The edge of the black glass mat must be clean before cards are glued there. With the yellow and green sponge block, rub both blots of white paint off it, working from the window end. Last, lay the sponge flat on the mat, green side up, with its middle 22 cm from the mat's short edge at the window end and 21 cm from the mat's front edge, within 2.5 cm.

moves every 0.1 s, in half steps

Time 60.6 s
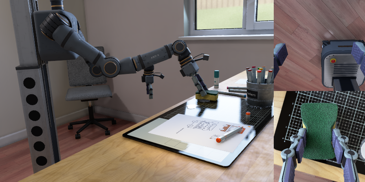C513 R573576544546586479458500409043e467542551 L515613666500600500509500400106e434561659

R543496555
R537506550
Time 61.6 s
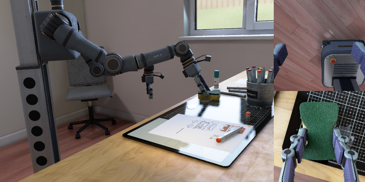C513 R576578547547586479458501409044e469540552 L515613666500600500509500400106e434561659

R446506438500500503500
R448506437
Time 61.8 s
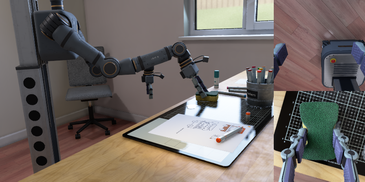C513 R572578543547586479458501409044e466544550 L515613666500600500509500400106e434561659

R453506443
R459502451
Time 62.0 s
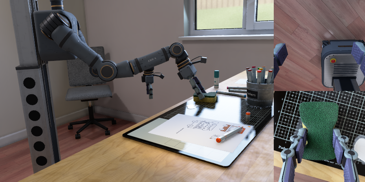C513 R569578539546586479458501409044e463547546 L515613666500600500509500400106e434561659

R467486462
R474470470
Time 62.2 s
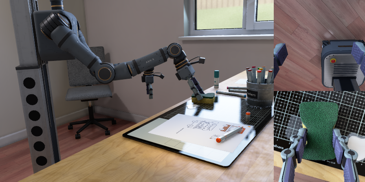C513 R567578536546586479458501409044e461549544 L515613666500600500509500400106e434561659

R465464459
R451466442
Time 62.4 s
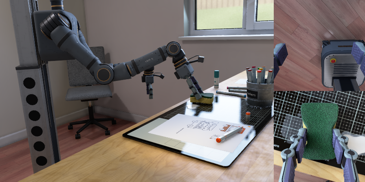C513 R564575533546586479458500409043e460549542 L515613666500600500509500400106e434561659

R436476428
R431490422
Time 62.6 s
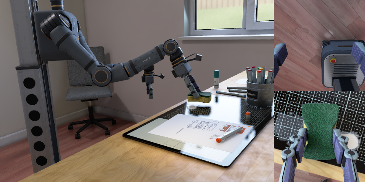C513 R560573528546586479458500409043e457551537 L515613666500600500509500400106e434561659

R444508435
R460520455
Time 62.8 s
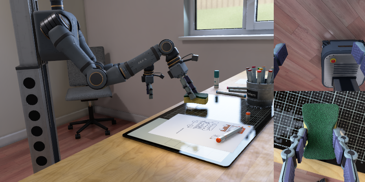C513 R555573523546586479458500409043e453553531 L515613666500600500509500400106e434561659

R477524475
R489518489
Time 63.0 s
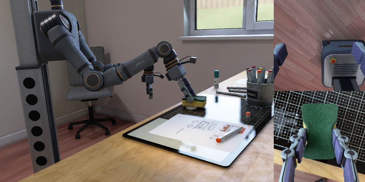C513 R553575520546587479458500409043e451554529 L515613666500600500509500400106e434561659

R495510497
R497506500
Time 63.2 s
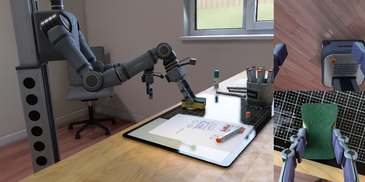C513 R553576519546586479458500409043e450554528 L515613666500600500509500400106e434561659

R496506501
R497506500
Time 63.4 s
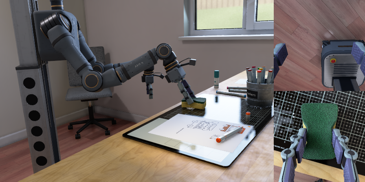C513 R553577519546586479458500409043e450554528 L515613666500600500509500400106e434561659

R497508500
R498508501
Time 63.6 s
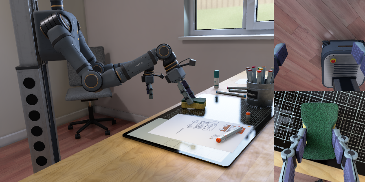C513 R553577519546586479458500409043e450554528 L515613666500600500509500400106e434561659

R498508501
R498510501
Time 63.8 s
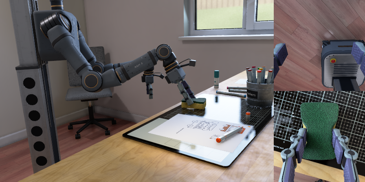C513 R553578519546586479458500409044e450555528 L515613666500600500509500400106e434561659

hold
hold
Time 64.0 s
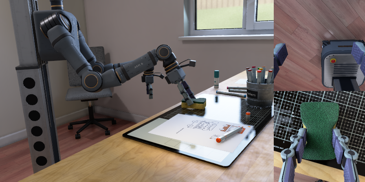C513 R553578519546586479458500409044e450555528 L515613666500600500509500400106e434561659

hold
hold
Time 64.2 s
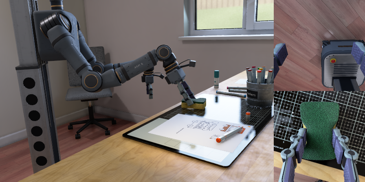C513 R553578519546586479458500409044e450555528 L515613666500600500509500400106e434561659

hold
hold
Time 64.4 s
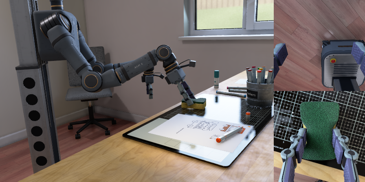C513 R553578519546586479458500409044e450555528 L515613666500600500509500400106e434561659

hold
hold
